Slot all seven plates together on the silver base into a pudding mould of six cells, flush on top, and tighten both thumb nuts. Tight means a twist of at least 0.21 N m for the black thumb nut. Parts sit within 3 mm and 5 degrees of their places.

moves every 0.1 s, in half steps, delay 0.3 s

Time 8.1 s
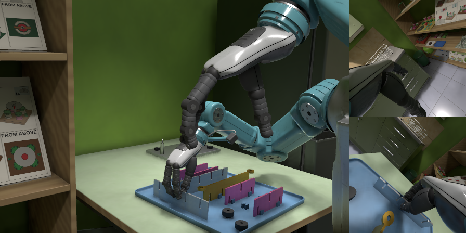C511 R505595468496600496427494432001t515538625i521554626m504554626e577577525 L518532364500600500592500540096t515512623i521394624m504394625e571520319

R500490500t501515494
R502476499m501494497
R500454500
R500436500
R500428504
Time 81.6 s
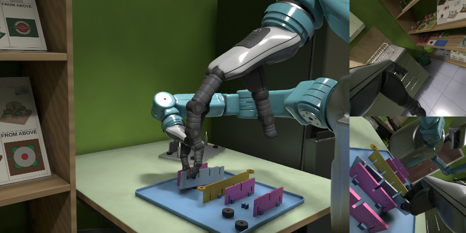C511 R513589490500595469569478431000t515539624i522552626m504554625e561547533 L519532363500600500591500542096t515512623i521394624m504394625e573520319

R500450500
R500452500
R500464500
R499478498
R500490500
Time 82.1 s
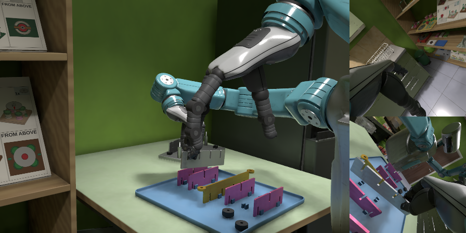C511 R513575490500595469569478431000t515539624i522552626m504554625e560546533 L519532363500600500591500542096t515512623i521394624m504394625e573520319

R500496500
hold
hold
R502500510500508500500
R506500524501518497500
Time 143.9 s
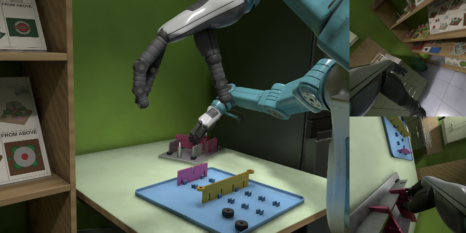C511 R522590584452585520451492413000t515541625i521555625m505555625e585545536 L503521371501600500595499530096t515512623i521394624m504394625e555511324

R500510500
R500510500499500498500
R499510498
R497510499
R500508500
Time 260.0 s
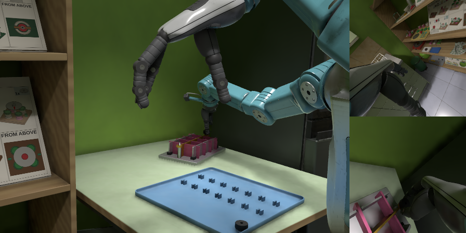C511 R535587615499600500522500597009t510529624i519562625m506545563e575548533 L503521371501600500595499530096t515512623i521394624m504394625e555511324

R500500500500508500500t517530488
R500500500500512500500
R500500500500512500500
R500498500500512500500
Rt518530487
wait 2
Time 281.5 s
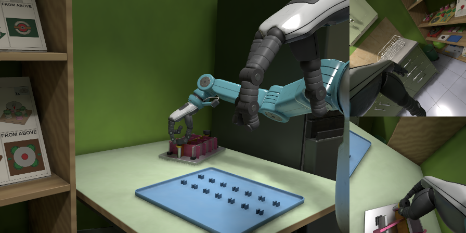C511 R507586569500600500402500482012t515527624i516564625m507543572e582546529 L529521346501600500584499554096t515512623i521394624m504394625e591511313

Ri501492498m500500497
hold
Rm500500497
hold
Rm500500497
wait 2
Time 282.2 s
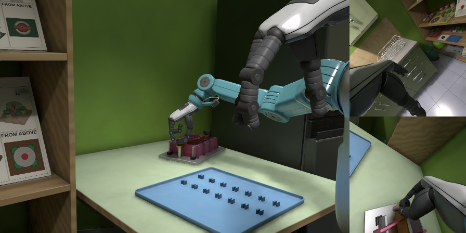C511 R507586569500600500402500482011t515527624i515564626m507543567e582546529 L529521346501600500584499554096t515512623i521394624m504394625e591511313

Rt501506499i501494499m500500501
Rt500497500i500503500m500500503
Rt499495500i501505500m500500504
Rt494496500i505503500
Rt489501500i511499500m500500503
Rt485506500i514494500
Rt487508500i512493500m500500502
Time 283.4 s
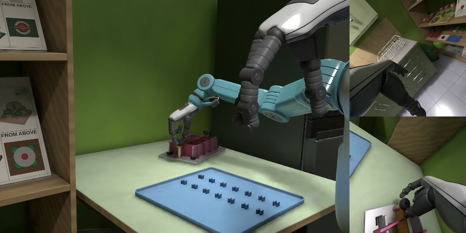C511 R507586569500600500402500482005t499531625i532560626m507543570e582546529 L529521346501600500584499554096t515512623i521394624m504394625e591511313

R500500500t509505499i495495498
Rt510505499i495495498
Rt511505498i493495497
Rt512506498i493495497
Rt512507498i493494497
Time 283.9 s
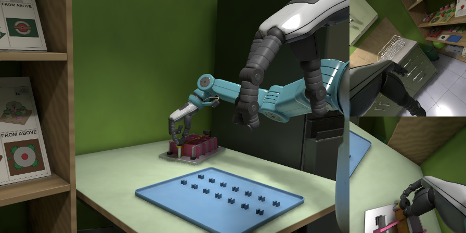C511 R507586569500600500402500482004t503532625i527559626m507543571e582546529 L529521346501600500584499554096t515512623i521394624m504394625e591511313

Rt511509498i494492498
Rt510510498
Rt505500500i497500500m500500501
Rt503497499i498503499
Rt502496499i499504499
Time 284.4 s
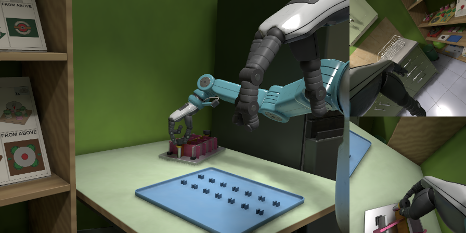C511 R507586569500600500402500482012t513527625i517564626m507543571e582546529 L529521346501600500584499554096t515512623i521394624m504394625e591511313

Rt498497499i502503499
Rt491499500i509501500
Rt484504500i514496500
Rt484508500i515493500
Rt490509500i508492500
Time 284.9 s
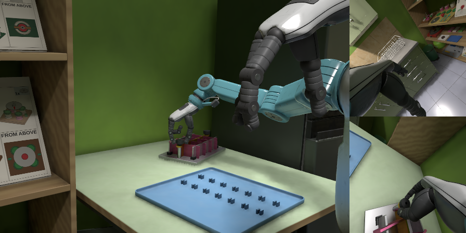C511 R507586569500600500402500482017t515523624i516568625m507543572e582546529 L529521346501600500584499554096t515512623i521394624m504394625e591511313

Rt500509500i501491499
Rt507510500i495490498
Rt508509500i494490498
Rt508506500i495494499
Rt509505499i495494498
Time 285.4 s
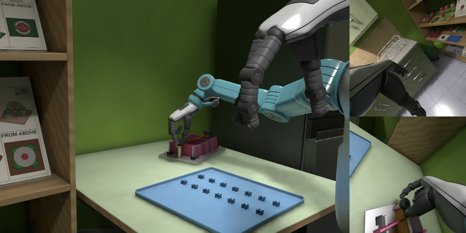C511 R507586569500600500402500482003t500532624i531558625m507543572e582546529 L529521346501600500584499554096t515512623i521394624m504394625e591511313

Rt510505499i494495497
Rt511505499i494495497
Rt512505498i493495497
Rt512507498i492494497
Rt512508498i493493498
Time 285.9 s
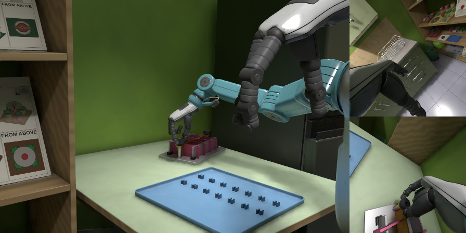C511 R507586569500600500402500482005t503531625i527559626m507543572e582546529 L529521346501600500584499554096t515512623i521394624m504394625e591511313

Rt510509498i495492498
Rt508510498
Rt504499500i498501500
Rt503496500i499504500
Rt500496499
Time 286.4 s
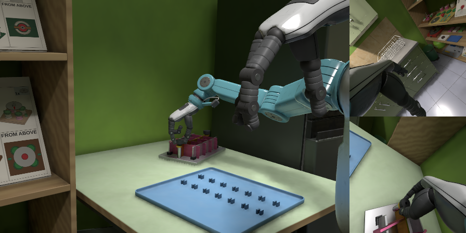C511 R507586569500600500402500482012t514527625i516564626m507543572e582546529 L529521346501600500584499554096t515512623i521394624m504394625e591511313

Rt494498499i506502499
Rt486502500i512498500
Rt483506500i515494500
Rt488508500i512492500
Rt496509500i504492499
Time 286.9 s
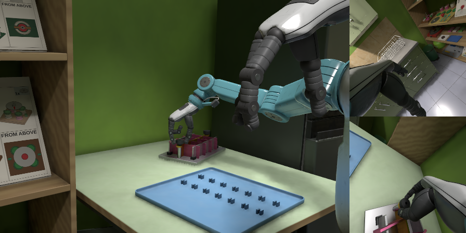C511 R507586569500600500402500482017t515523624i516567626m507543572e582546529 L529521346501600500584499554096t515512623i521394624m504394625e591511313

Rt504510499i497491498
Rt508510499i494490497
Rt509506500i495493499
Ri495494498
Rt509505500i495494498
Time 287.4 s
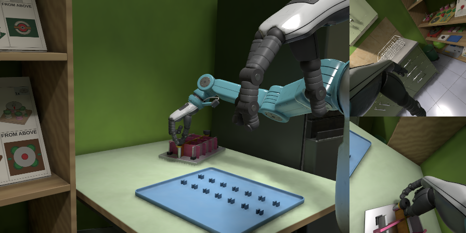C511 R507586569500600500402500482003t500532625i530558625m507543572e582546529 L529521346501600500584499554096t515512623i521394624m504394625e591511313

Rt510505499i494495497
Rt511505498i493495497
Rt512506498i492494497
Rt512507498i493493498
Rt512509498i495492498
hold
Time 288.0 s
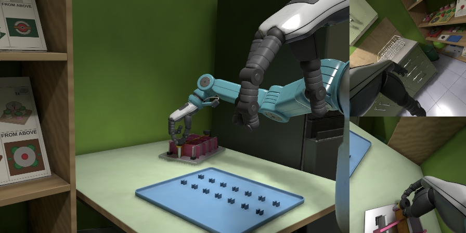C511 R507586569500600500402500482007t504530625i524561626m507543572e582546529 L529521346501600500584499554096t515512623i521394624m504394625e591511313

Rt505500500i498501500
Rt503497499i499503499
Rt502496499i499504499
Rt496497499i502503499
Rt489500500i509500500
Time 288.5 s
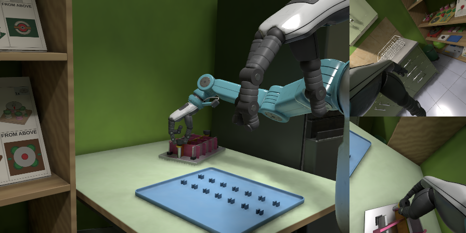C511 R507586569500600500402500482012t515527625i516564626m507543572e582546529 L529521346501600500584499554096t515512623i521394624m504394625e591511313

Rt484505500i515495500
Rt485508500i515492500
Rt492508500i507492500
Rt501509500i499491499
Rt507510500i494490498
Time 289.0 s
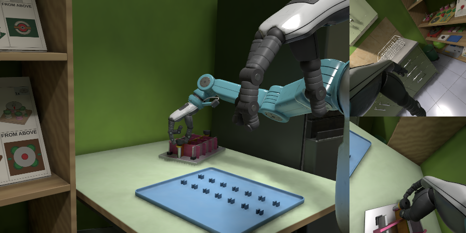C511 R507586569500600500402500482015t507524624i524567626m507543572e582546529 L529521346501600500584499554096t515512623i521394624m504394625e591511313

Rt509507500i494492498
Ri495494498
Rt509505499i495494498
Rt510505499i495495498
Rt511505498i494495497
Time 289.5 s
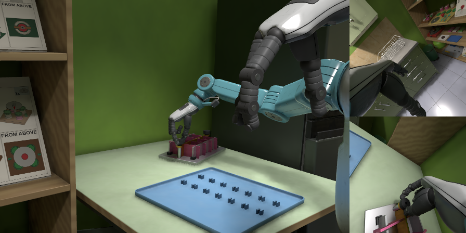C511 R507586569500600500402500482003t501533625i529558626m507543572e582546529 L529521346501600500584499554096t515512623i521394624m504394625e591511313

Rt512506498i493495497
Rt512507498i492494497
R500500500t511508498i493493497
Rt510509498
Rt506500500i497500500
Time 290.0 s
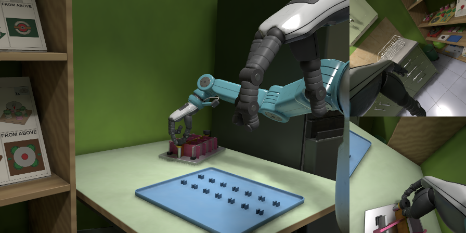C511 R507586569500600500402500482009t506529624i524562626m507543572e582546529 L529521346501600500584499554096t515512623i521394624m504394625e591511313

Rt504498500i499502500
Rt502496499i499504500
Rt499497500i501503500
Rt492499500i507502500
Rt485503500i513497500
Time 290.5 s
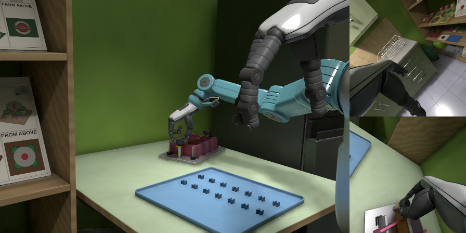C511 R507586569500600500402500482013t515526625i515565626m507543572e582546529 L529521346501600500584499554096t515512623i521394624m504394625e591511313

Rt484507500i515493500
Rt489508500i510492500
Rt498509500i502492499
Rt505510499i496490498
Rt508510499i494490498
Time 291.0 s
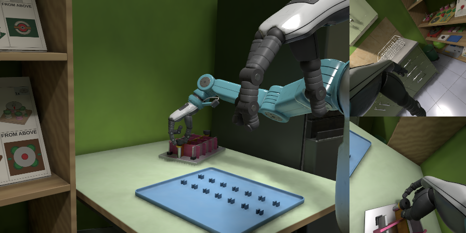C511 R507586569500600500402500482015t506525625i525566626m507543572e582546529 L529521346501600500584499554096t515512623i521394624m504394625e591511313

Rt508506500i495493499
Rt508505500i495494498
Rt509505499i494495497
Rt511505499i494495497
Rt512505498i493495497
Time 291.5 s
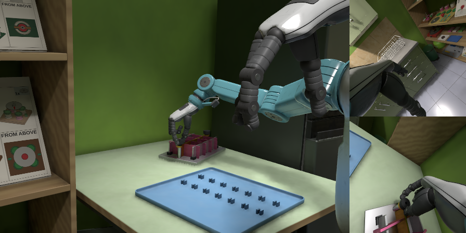C511 R507586569500600500402500482003t501533625i529558626m507543572e582546529 L529521346501600500584499554096t515512623i521394624m504394625e591511313

Rt512506498i493494497
Rt512508498i493493498
Rt511509498
hold
Rt504499500i498501500
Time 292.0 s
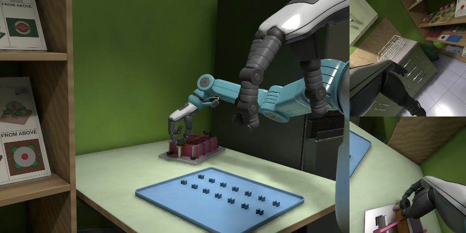C511 R506586569500600500402500482010t508528625i521562626m507543572e582546529 L529521346501600500584499554096t515512623i521394624m504394625e591511313

Rt502496499i498504499
Rt501496499i499504499
Rt495497500i504503500
Rt488501500i511499500
Rt483506500i515495500
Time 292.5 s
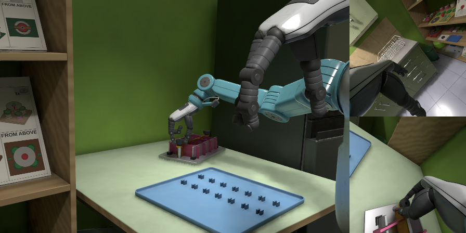C511 R507586569500600500402500482014t516525625i515566626m507543572e582546529 L529521346501600500584499554096t515512623i521394624m504394625e591511313

Rt486508500i513492500
Rt495509500i506492500
Rt503510500i498491499
Rt508511499i494490497
Rt509506500
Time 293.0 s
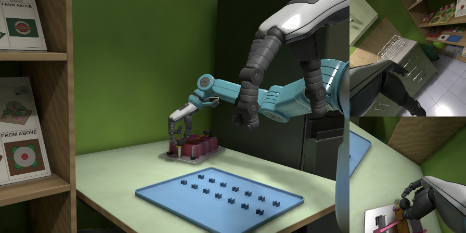C511 R507586569500600500402500482013t502526625i528565626m507543572e582546529 L529521346501600500584499554096t515512623i521394624m504394625e591511313

Ri495494498
Rt509505499i495494498
Rt510505499i494495498
Rt511505498i493495497
Rt512506498i493494497
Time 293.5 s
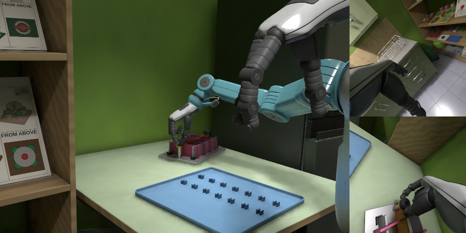C511 R507586569500600500402500482003t502532625i528558626m507543572e582546529 L529521346501600500584499554096t515512623i521394624m504394625e591511313

R500500500t512507498i493493497
Rt511509498i494492498
Rt510510498
Rt505500500i497500500
Rt503497500i499503500
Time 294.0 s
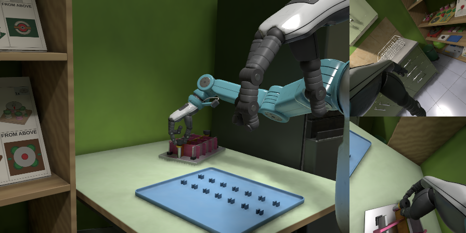C511 R506587569500600500402500482011t510527625i519563626m507543572e582546529 L529521346501600500584499554096t515512623i521394624m504394625e591511313

Rt502496499i500504499
Rt498497499i502503499
Rt490499500i508501500
Rt484504500i514497500
Rt484508500i515493500
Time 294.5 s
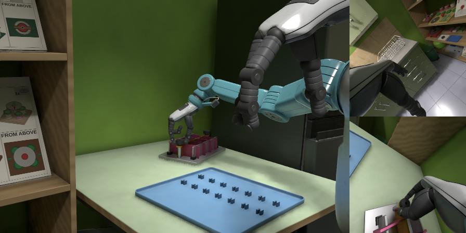C511 R507586569500600500402500482016t517524625i515567626m507543572e582546529 L529521346501600500584499554096t515512623i521394624m504394625e591511313

Rt491509500i509492500
Rt500509500i501491499
Rt507510499i495490498
Rt508510499i494490498
Rt508506500i495494499
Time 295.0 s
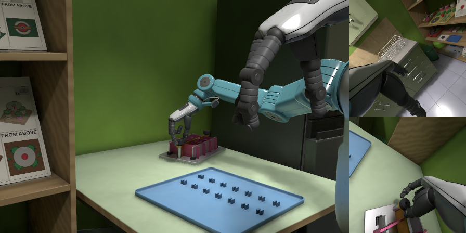C511 R507586569500600500402500482009t499529625i532562626m507543572e582546529 L529521346501600500584499554096t515512623i521394624m504394625e591511313

Rt509505500i495494498
Rt509505499i494495497
Rt511505499i494495497
Rt512506498i493495497
Rt513507498i493494497
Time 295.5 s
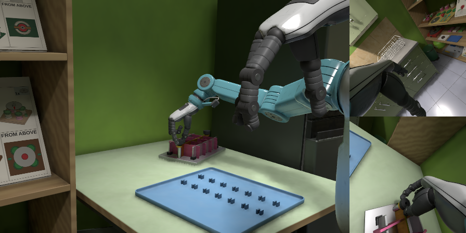C511 R507586569500600500402500482004t502532625i528558626m507543572e582546529 L529521346501600500584499554096t515512623i521394624m504394625e591511313

Rt512508498i493493498
Rt511509498i495492498
hold
Rt504499500i498502500
Rt502496499i499504499
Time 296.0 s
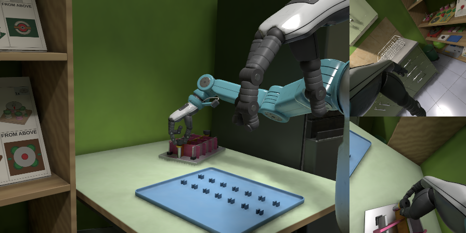C511 R507586569500600500402500482011t512527625i518564626m507543572e582546529 L529521346501600500584499554096t515512623i521394624m504394625e591511313

Rt500496499
Rt493498500i505502500
Rt486502500i512498500
Rt483506500i515494500
Rt488508500i512492500
